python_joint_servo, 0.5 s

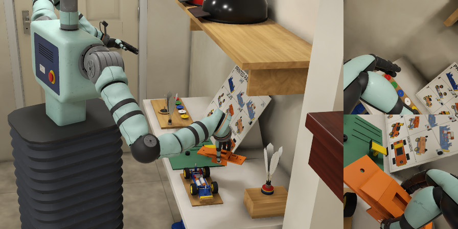R joints -4 54 6 103 89 -72 -6, 392 -423 908, 0 -1 -100, 88 48 0, 51, tips 13 9 105, 18 72 105, 3 72 105. L joints -43 125 10 123 96 29 86, 428 297 1106, 35 -90 -26, -84 -42 34, 81, tips 13 10 103, 18 -89 104, 3 -89 105. Torso joints 332. Base. Camera -620 -1516 1747, 53 74 -42, 82 -57 3
right.servo_j([-0.078, 0.941, 0.099, 1.803, 1.556, -1.258, -0.098])
right.gripper.move(0.051)
right.move_thumb(0.013, 0.009, 0.105)
right.move_index(0.018, 0.072, 0.105)
right.move_middle(0.003, 0.072, 0.105)
left.servo_j([-0.756, 2.179, 0.175, 2.143, 1.682, 0.501, 1.497])
left.gripper.move(0.081)
left.move_thumb(0.013, 0.010, 0.103)
left.move_index(0.018, -0.089, 0.104)
left.move_middle(0.003, -0.089, 0.105)
torso.move(0.332)
base.move(0.000, 0.000, 0.000)

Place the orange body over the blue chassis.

right.servo_j([-0.123, 1.025, 0.108, 1.763, 2.045, -1.518, -0.663])
right.gripper.move(0.036)
right.move_thumb(0.014, 0.029, 0.102)
right.move_index(0.017, 0.057, 0.104)
right.move_middle(0.003, 0.066, 0.104)
left.servo_j([-0.767, 2.185, 0.180, 2.140, 1.682, 0.509, 1.495])
torso.move(0.333)
